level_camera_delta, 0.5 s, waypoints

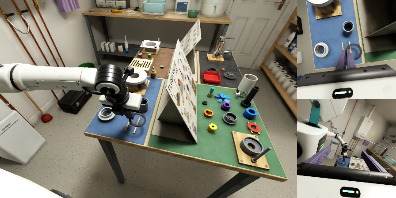R 258 72 32, -84 7 53, 50 -27 82, 128. L -76 443 367, 8 94 33, 97 0 -24, 7. Base. Camera 525, 0 69 73, 100 0 0

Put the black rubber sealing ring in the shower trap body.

R500500500 L472416557500500500493
